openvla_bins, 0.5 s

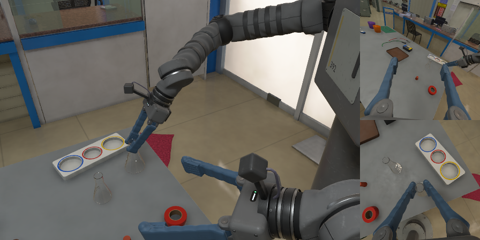R -142 73 880, -52 78 35, -27 -54 80, 20. L -14 119 468, -84 1 54, 43 -58 69, 124. Camera 644, 0 -83 -56

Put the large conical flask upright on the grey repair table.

128 128 128 126 128 128 93 128 128 128 128 128 128 255
